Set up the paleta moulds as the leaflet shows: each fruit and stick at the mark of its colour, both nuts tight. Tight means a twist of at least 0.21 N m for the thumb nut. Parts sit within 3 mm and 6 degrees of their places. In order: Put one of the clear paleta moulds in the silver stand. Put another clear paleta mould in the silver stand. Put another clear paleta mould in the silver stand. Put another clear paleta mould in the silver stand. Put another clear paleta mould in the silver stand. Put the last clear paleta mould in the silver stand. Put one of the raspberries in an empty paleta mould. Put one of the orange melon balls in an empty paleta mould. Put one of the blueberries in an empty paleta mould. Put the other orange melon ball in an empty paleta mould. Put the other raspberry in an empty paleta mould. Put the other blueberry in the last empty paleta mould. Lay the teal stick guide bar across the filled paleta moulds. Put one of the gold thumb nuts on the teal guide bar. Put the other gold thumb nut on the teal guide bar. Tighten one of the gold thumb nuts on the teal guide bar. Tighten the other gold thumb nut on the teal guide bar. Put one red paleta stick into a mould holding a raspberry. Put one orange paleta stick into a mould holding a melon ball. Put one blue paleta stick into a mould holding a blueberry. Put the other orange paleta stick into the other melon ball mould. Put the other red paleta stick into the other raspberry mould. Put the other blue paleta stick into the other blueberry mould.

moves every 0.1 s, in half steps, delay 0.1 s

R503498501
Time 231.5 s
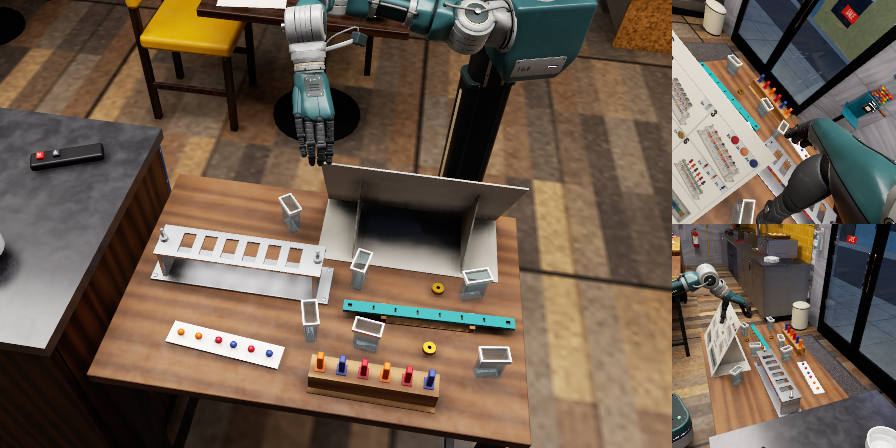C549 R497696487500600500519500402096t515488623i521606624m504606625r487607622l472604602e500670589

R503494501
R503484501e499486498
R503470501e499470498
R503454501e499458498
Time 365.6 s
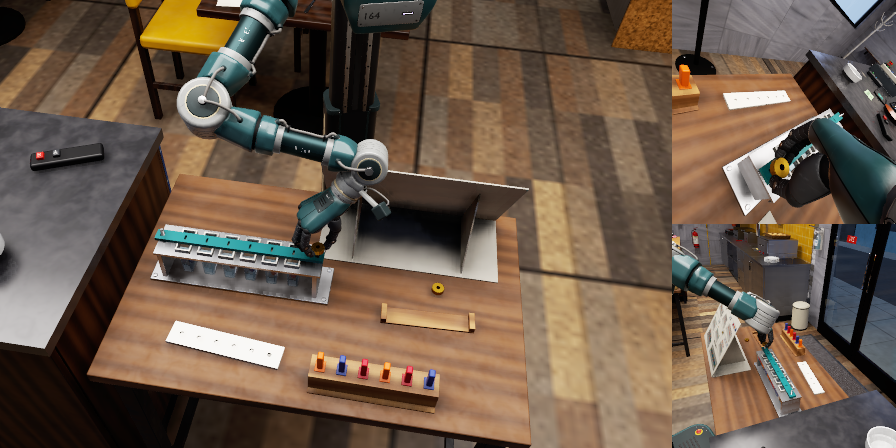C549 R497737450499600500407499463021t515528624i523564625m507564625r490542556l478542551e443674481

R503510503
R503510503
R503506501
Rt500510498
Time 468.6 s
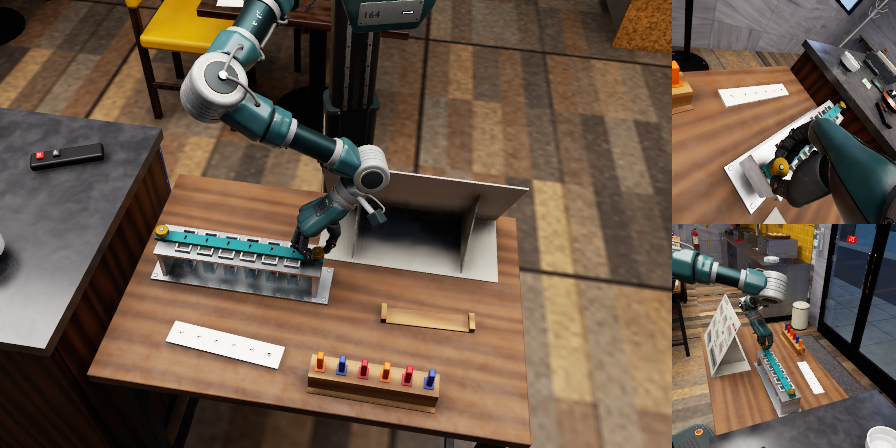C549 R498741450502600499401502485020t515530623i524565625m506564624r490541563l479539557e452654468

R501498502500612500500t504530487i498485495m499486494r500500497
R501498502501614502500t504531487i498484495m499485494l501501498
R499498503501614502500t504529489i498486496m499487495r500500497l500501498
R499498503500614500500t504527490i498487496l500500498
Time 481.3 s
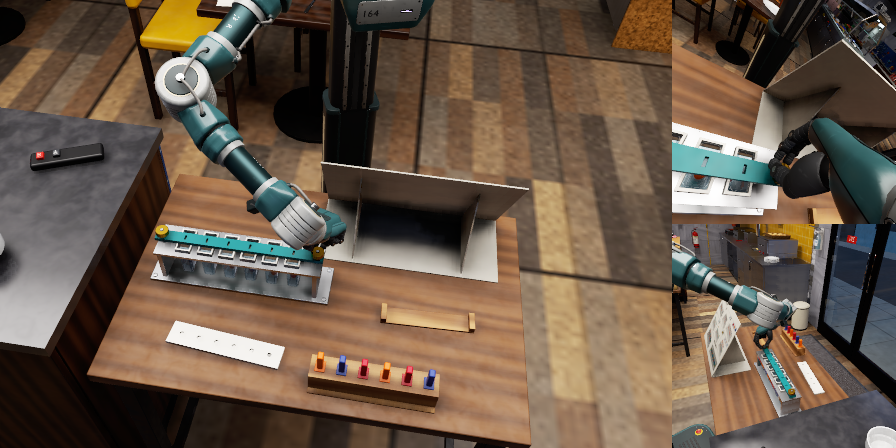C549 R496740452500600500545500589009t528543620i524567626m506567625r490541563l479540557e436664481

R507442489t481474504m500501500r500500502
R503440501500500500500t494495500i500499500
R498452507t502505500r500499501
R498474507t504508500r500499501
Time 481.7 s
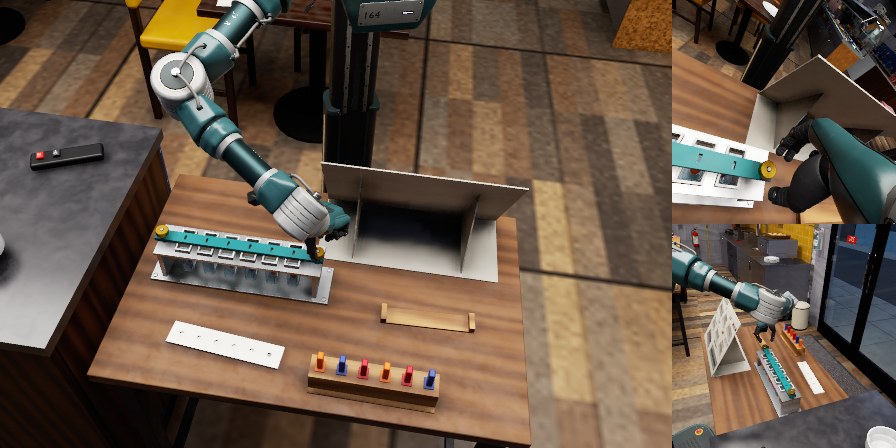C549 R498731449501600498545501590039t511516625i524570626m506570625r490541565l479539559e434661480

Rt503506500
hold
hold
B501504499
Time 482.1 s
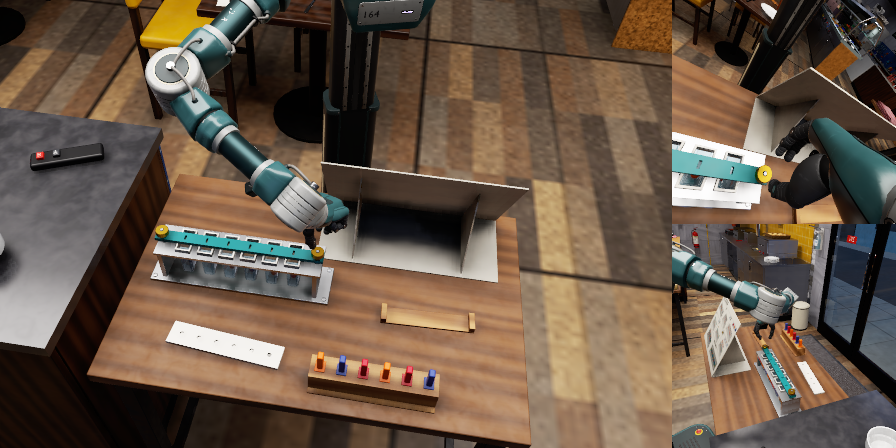C549 R497728450501600498545501589031t515524625i524569626m506570625r490540566l479539559e433659481

B505516499
B510532498
B515545498
B516549497
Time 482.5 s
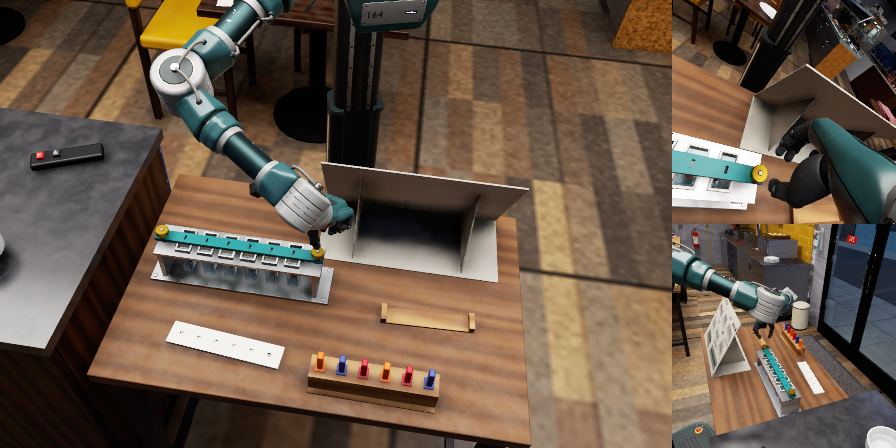C549 R504728449501600498545501589030t515524625i524569626m506570625r490540566l479539559e444660480

B514543498
B509528498
B504511499
hold
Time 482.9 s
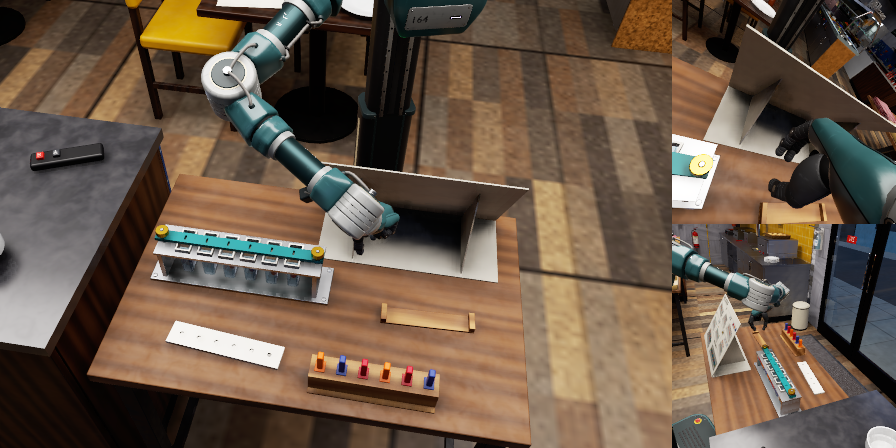C549 R522728447500600499546501589030t515524625i524569626m506570625r490540566l479539559e456659479

hold
R501500502
hold
hold
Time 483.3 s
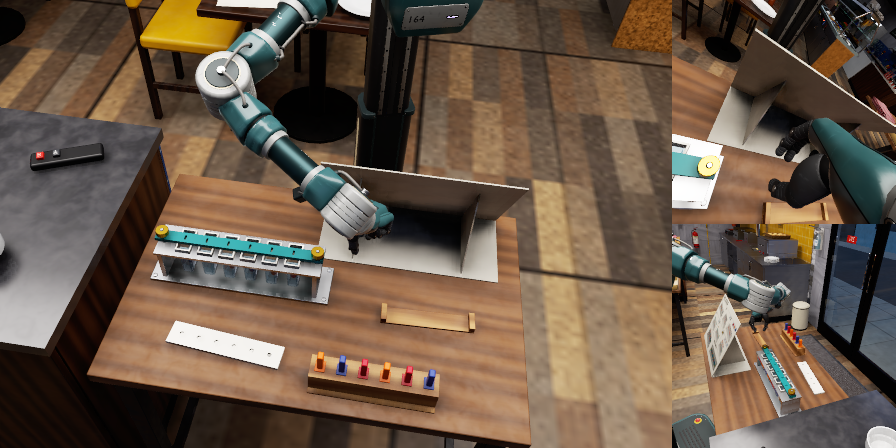C549 R518728447501600498546501589030t515524625i524569626m506570625r490540566l479539559e455659479

hold
hold
hold
hold
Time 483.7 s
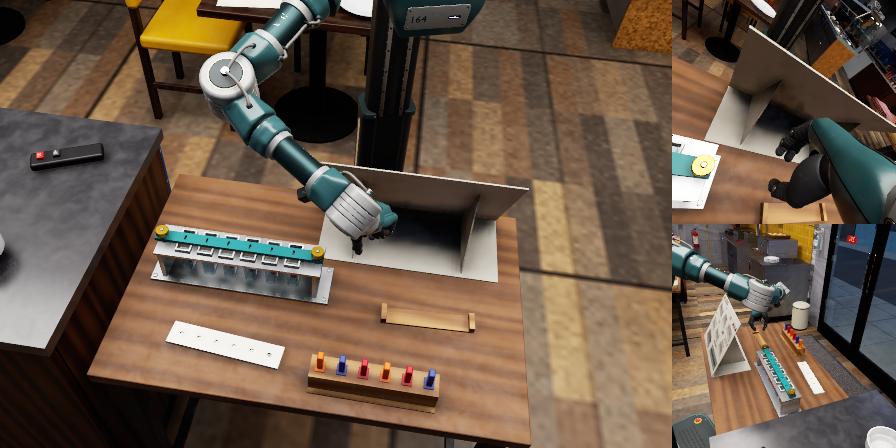C549 R520728447501600498546501589030t515524625i524569626m506570625r490540566l479539559e456659479

hold
Rt500498500i499503501m500498499
Rt500489501i498513502m499487491
Rt500476501i496526501m499478475
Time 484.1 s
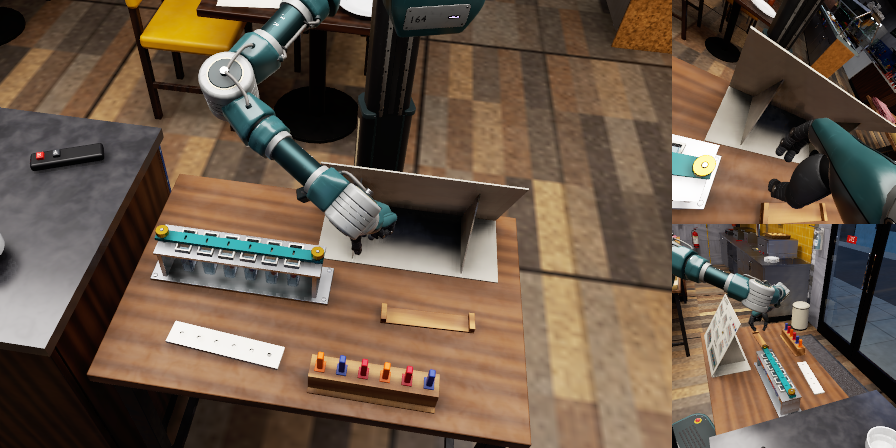C549 R520728447501600498546501589034t515521625i523574627m506565623r490540566l479539559e456660479

Rt500470499i494529498m500477458
Rt500475497i494522496m502488465
Rm501497480
Rm500499493
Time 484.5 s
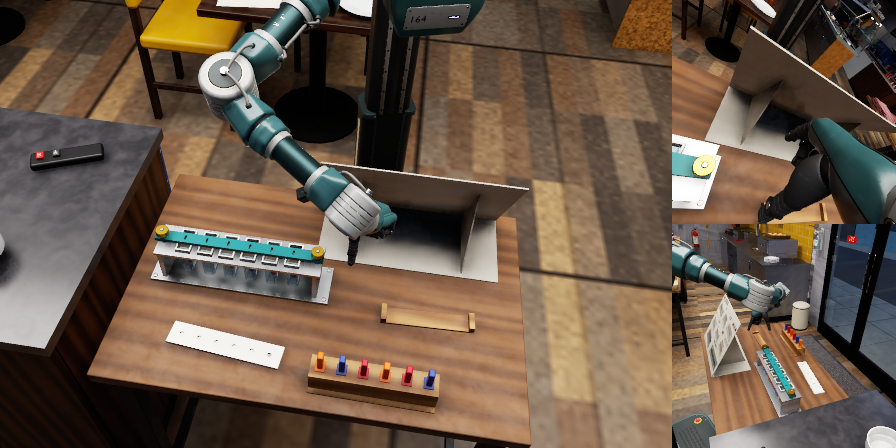C549 R520728447501600498546501589069t515490624i516604624m506543579r490540566l479539559e456659479

Ri499501499m500500495
Rt501500500i499499500
R501492491500492500500t500506501i499494501
R501486474500480500500t500512501i499491500
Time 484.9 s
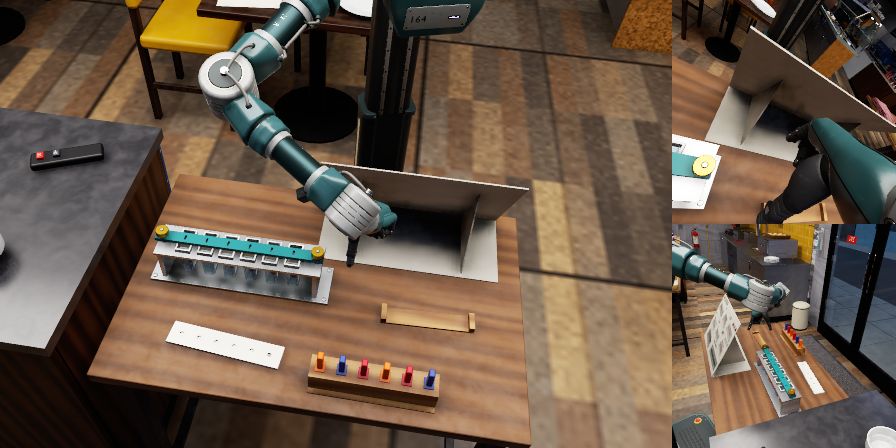C549 R520728447501600498546501589068t515489623i515601625m506543575r490540566l479539559e456659479

R504486456500458500500t500515501i500491500
R505496449500436500500t500513500i500493499
R505502449498418501500t500512500i500492499
R503504454499408503500t500513500i500490500e582478450
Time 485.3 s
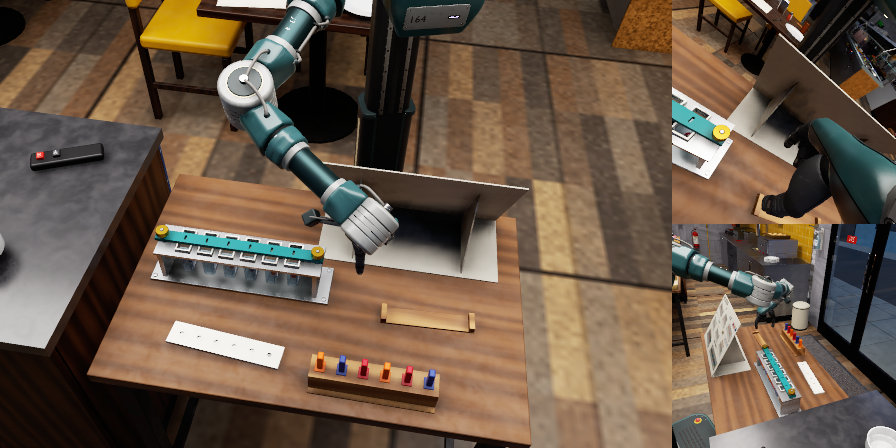C549 R520726437502600499506501600043t515507624i515588625m506543575r490540566l479539559e469659470

R502504457499404503500t500512500i500488500e580462451
R501506455499402503500t500510500i500488500e573456460
R501508455498402501500t501504499i501493499m500500499e561468470
R502508457500402500500t500497500i500499500
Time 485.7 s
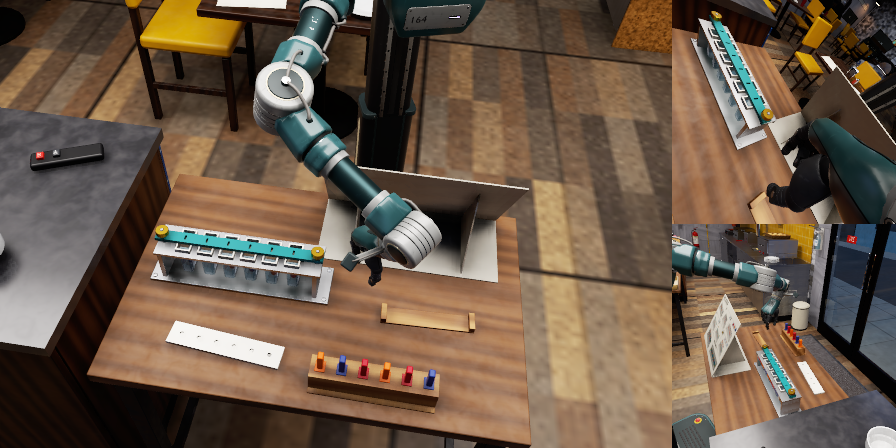C549 R521728427502600499442502581024t515520624i515574625m506543574r490540566l479539559e483651462

R502508457501402502500t500501500i500498500
R502510457499402503500t500510499i501489499r500500499l500500499
R501510455498402501500t500501500i500499500r499500500l500501500
R502512457498402501500t500500501i500502500m500500501r500500501
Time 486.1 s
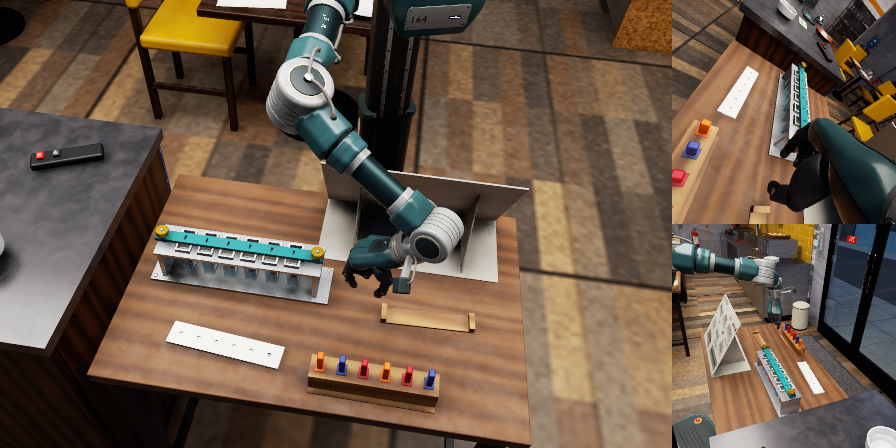C549 R521730418502600499403502526017t515524624i516568625m506543574r490540565l478539559e488648460

R502510457498402501500t500497501r500500501l500500501
R502512459498402501500
R504512456500402500500e467488508
R502514457500402500500
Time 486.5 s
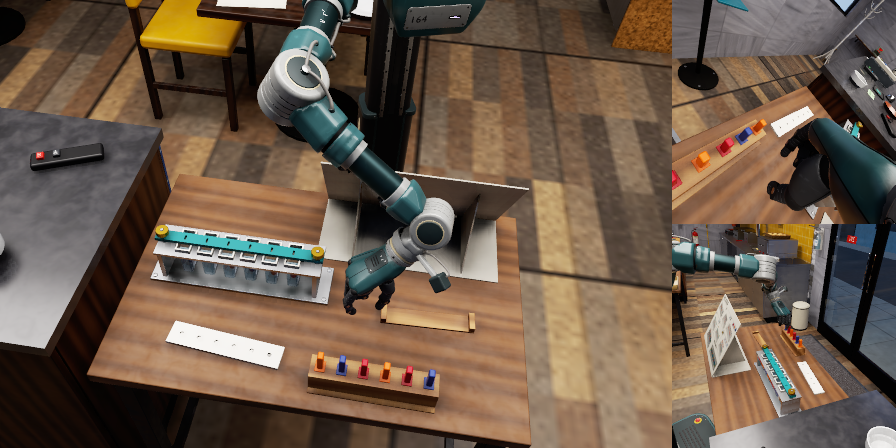C549 R521732410501600499406501467022t515521625i515573625m506543575r490540566l478539560e485645460

R502514457499402498500
R502514457497402499500
R502518457497408499500
R502520453499416498500
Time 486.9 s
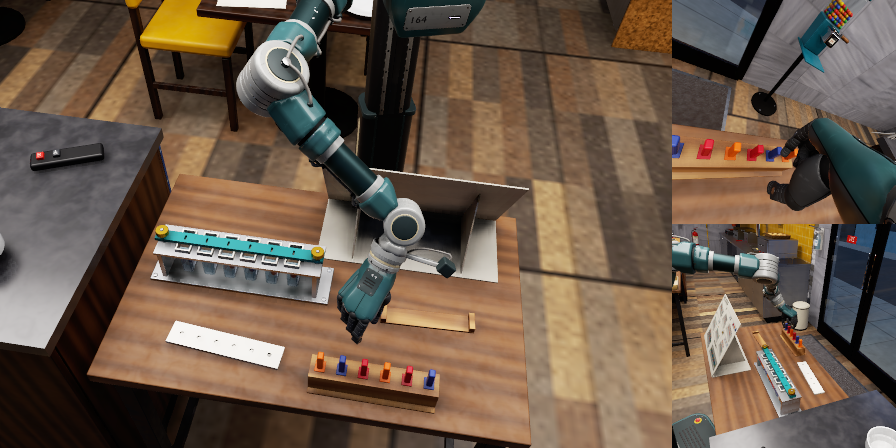C549 R521736399501600500454500411022t515521625i515573625m506543575r490540566l478539560e475642463

R503526454499438498500
R504530463499462498500
R503524480497482499500
R502512493
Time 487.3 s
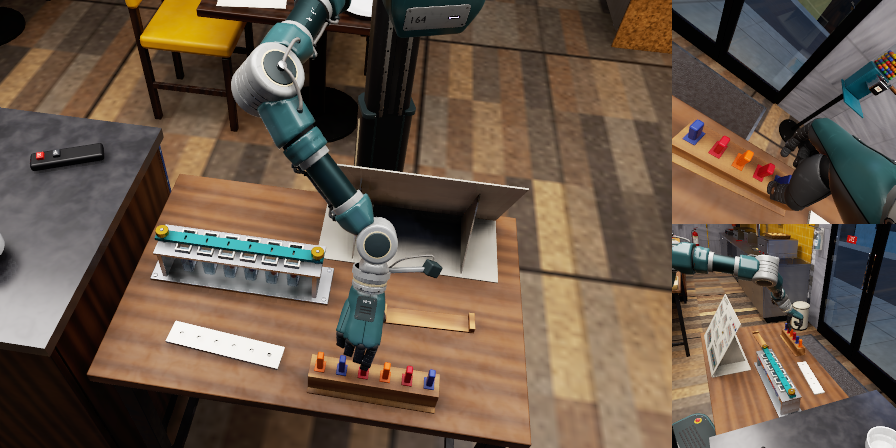C549 R522741391501600500483500401022t515521625i515573625m506543575r490540566l478539560e475644463

hold
R501498504499500498500
hold
Rt500503499
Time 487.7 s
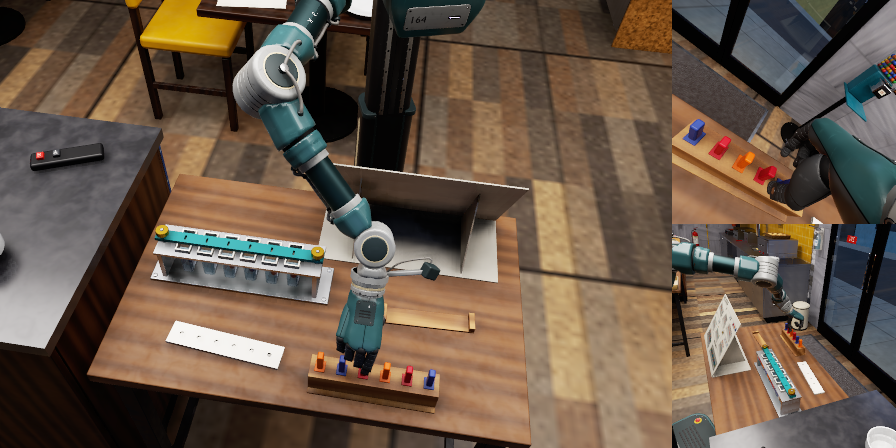C549 R522741391502600499485499401022t515521625i515573625m506543575r490540566l478539560e475645463

R501512502t500507499i500496500
R501528502t500506500
R501538504
R503534503t500503500i500496500
